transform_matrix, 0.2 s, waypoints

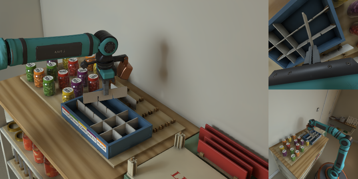R 743 114 140, 0 0 -100, 2 100 0, 2. Camera 371 -1114 946, 32 79 -53, 93 -36 3
matrix: -1.000 0.020 0.003 0.743 0.020 1.000 0.002 0.114 -0.003 0.002 -1.000 0.140; gripper: 0.002

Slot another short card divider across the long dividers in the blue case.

matrix: -0.964 -0.264 0.002 0.717 -0.264 0.964 0.002 0.087 -0.002 0.002 -1.000 0.135; gripper: 0.000
